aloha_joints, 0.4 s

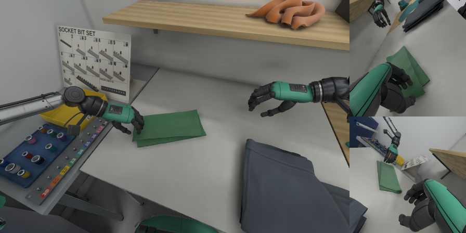R joints 52 66 -47 93 129 -62 -73, 502 -219 930, 10 39 -92, 18 90 40, 34, tips 14 22 124, 21 71 126, 4 71 125, -12 72 122, -27 74 109. L joints 59 78 -71 111 116 -46 -65, 422 221 839, 7 -12 -99, -21 97 -13, 21, tips 14 -28 124, 22 -65 126, 4 -65 125, -13 -64 121, -28 -67 110. Torso joints 239. Base. Head 8 42. Camera 138 12 1287, 64 10 -76, 14 -99 -2
[1.029, 1.358, -1.240, 1.938, 2.018, -0.808, -1.138, 0.22, 0.014, -0.028, 0.124, 0.022, -0.065, 0.126, 0.004, -0.065, 0.125, -0.013, -0.064, 0.121, -0.028, -0.067, 0.110, 0.906, 1.150, -0.823, 1.622, 2.249, -1.083, -1.278, 0.35, 0.014, 0.022, 0.124, 0.021, 0.071, 0.126, 0.004, 0.071, 0.125, -0.012, 0.072, 0.122, -0.027, 0.074, 0.109, 0.239, 0.000, 0.000, 0.000, 0.140, 0.733]

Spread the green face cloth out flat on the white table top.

[1.000, 1.339, -1.248, 1.907, 2.025, -0.790, -1.177, 0.34, 0.015, -0.024, 0.124, 0.022, -0.071, 0.126, 0.003, -0.071, 0.126, -0.013, -0.071, 0.121, -0.027, -0.073, 0.109, 0.906, 1.150, -0.823, 1.623, 2.249, -1.083, -1.278, 0.35, 0.015, 0.022, 0.124, 0.021, 0.071, 0.126, 0.004, 0.071, 0.125, -0.012, 0.071, 0.121, -0.027, 0.073, 0.109, 0.239, 0.000, 0.000, 0.000, 0.139, 0.733]
